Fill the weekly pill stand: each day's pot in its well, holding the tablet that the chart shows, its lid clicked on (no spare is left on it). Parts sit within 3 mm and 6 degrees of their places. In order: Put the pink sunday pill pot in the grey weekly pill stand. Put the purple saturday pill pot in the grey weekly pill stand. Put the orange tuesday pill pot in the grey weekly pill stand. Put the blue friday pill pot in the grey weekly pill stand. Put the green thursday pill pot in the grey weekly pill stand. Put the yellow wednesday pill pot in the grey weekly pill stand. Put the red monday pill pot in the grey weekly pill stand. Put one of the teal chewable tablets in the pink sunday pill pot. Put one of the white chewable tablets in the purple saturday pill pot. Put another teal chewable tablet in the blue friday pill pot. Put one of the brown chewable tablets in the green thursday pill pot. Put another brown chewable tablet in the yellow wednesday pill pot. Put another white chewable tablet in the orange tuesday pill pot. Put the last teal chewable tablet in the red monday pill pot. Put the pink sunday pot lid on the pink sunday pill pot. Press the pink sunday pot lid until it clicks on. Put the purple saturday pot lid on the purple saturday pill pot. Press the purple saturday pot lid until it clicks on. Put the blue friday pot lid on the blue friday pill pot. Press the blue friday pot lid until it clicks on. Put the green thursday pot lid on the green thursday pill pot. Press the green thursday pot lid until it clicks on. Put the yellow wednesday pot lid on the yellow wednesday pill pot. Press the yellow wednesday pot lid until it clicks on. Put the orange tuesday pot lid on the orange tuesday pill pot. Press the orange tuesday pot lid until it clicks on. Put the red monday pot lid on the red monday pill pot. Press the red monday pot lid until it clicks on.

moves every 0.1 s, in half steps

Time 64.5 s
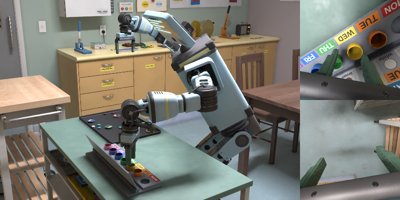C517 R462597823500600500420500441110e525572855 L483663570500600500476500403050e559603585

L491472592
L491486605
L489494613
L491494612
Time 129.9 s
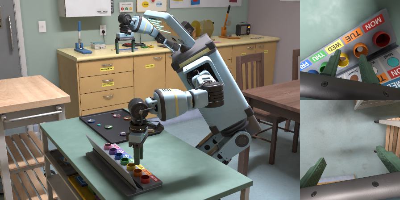C517 R462597823500600500420500441110e525572855 L491660561500600500477500403040e564599585

L473488563
L462492585500500500496
L459498598
L457500602
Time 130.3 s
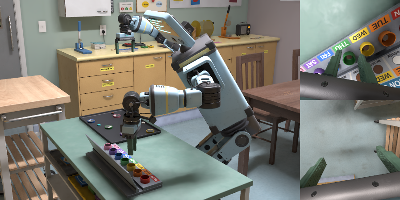C517 R462597823500600500420500441110e525572855 L484659579500600500477500403036e561600585

L455500606
L455500606
L455500603
L453500604
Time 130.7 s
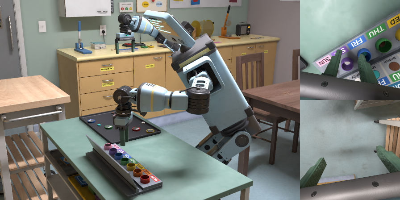C517 R462597823500600500420500441110e525572855 L474658602500600499477500403036e551605586

L455500603501500502500e434526515
L456502604
L455500603
L456504607
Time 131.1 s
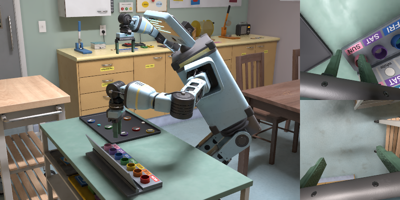C517 R462597823500600500420500441110e525572855 L464659624500600500477500403036e536612590

L456504604
L456504604
L457504602e421518551
L457504602e423514557
